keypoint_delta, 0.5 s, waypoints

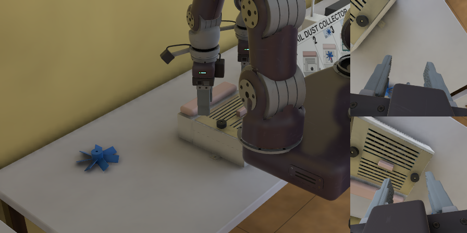R 158 697 1352, 0 100 0, -12 0 -99, 56. L 44 694 1229, 0 100 1, -13 1 -99, 56. Base. Camera 924, -2 51 86, 100 4 0

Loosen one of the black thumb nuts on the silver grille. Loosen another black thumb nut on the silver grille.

R501500497498499501498499501 L499500498501501501501500501 B520454500
